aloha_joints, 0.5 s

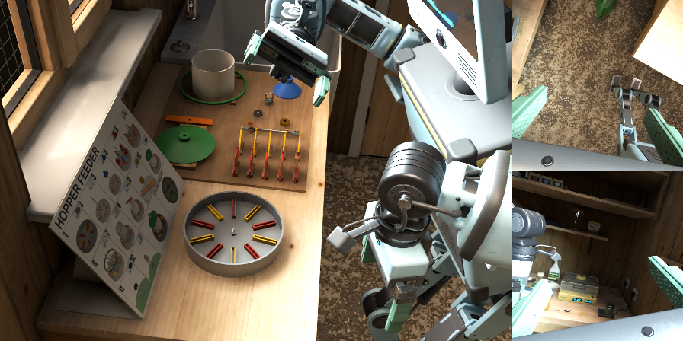R joints 135 27 -85 105 24 -9 -116, 460 112 583, 30 94 16, 83 -34 44, 110. L joints 17 127 25 110 131 -94 31, 359 375 397, 0 0 -100, 0 -100 0, 110. Torso joints 457. Base. Camera 633 862 1082, -13 -73 -67, -99 15 4
[0.301, 2.211, 0.439, 1.912, 2.293, -1.644, 0.535, 1.00, 2.362, 0.473, -1.489, 1.838, 0.426, -0.152, -2.027, 1.00, 0.457, 0.000, 0.000, 0.000]

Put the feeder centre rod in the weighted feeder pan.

[0.307, 2.211, 0.440, 1.909, 2.295, -1.649, 0.534, 1.00, 2.267, 0.498, -1.450, 1.810, 1.007, -0.596, -1.704, 1.00, 0.456, 0.000, 0.000, 0.000]
